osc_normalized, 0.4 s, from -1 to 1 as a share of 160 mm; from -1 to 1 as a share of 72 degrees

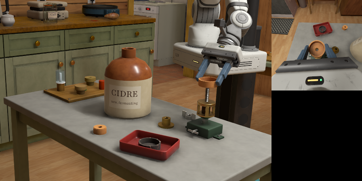R 441 588 170, 67 33 -66, 44 -90 1, 56. Camera 1135 1544 455, -41 -87 -27, -91 42 3

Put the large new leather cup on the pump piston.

[0.000, 0.001, -0.074, 0.000, 0.000, 0.000, 0.06]
